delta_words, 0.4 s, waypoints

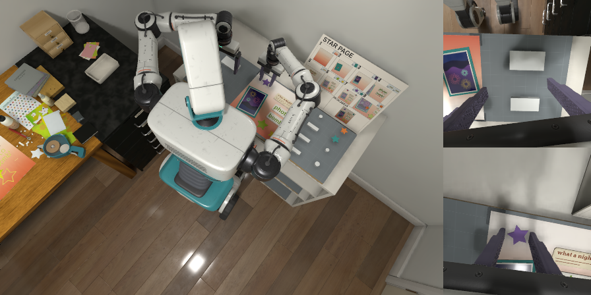R 246 1120 742, 0 100 0, 80 0 -60, 51. L 17 1000 751, 0 100 0, -87 0 49, 128. Base. Camera 1152, 1 95 32, 100 -1 0

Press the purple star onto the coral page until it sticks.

R up 8 close 2 L right 0 B500500500
